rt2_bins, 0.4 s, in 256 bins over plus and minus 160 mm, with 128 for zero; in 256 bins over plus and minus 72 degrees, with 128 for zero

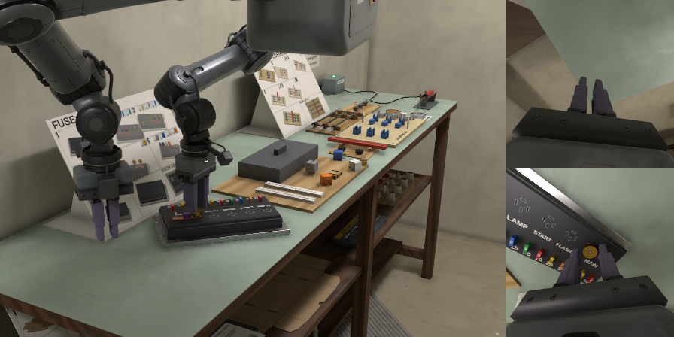R 282 -75 79, 1 -1 -100, 14 99 -1, 34. L 301 260 152, 0 0 -100, -71 -71 0, 14. Base. Camera -324 1191 649, 33 -89 -33, -94 -35 1

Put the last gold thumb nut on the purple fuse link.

0 107 78 134 128 128 132 164 128 128 128 128 128 128 217 128 128 128
